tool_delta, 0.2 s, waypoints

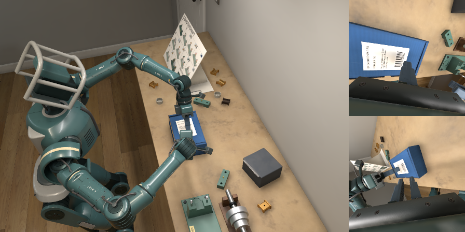R -18 1031 910, 2 67 74, -2 74 -67, 16. L -14 1089 1046, 7 94 -34, 18 -35 -92, 0. Base. Camera 1203, -5 69 72, 100 7 0

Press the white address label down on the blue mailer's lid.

R500500500500500500534 L501479460500500500540 B500500500
